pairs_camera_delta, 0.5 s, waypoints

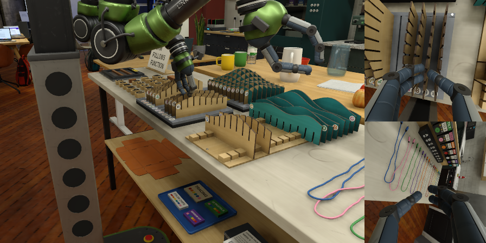R 245 -114 548, 75 66 -9, 53 -67 -51, 12, tips 0 -15 145, 12 14 147, -12 14 147. L 19 -107 1037, 14 78 61, 52 46 -72, 6, tips 0 12 144, 12 -10 145, -12 -10 146. Base. Camera 381, -1 -93 -36

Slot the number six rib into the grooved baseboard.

R: position x=+0 y=+0 z=+0 grip=+1 index index_x=+0 index_y=+0 index_z=+0 middle middle_x=+0 middle_y=+0 middle_z=+0 | L: position x=+3 y=-26 z=-15 rotation rx=+0.0 ry=+0.1 rz=-0.3 grip=+6 thumb thumb_x=+0 thumb_y=+2 thumb_z=+1 index index_x=+0 index_y=-3 index_z=+1 middle middle_x=+0 middle_y=-4 middle_z=+1 | base forward=+0 left=+0 turn_left=+0.0
